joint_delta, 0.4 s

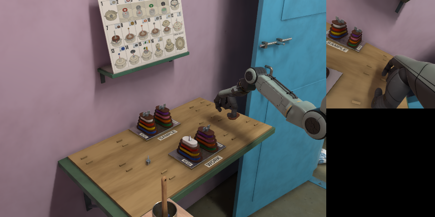R joints 0 16 89 8 -69 -4, 687 53 86, -2 10 -100, 100 9 -1, 27, tips 22 24 129, 22 88 131, 8 53 90, -13 48 80. Torso joints 778. Base. Camera -330 842 777, 81 -37 -46, -43 -90 -2

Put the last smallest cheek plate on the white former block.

R608607289677525215500t500500500i500500500m500499499r500500500 B500500500
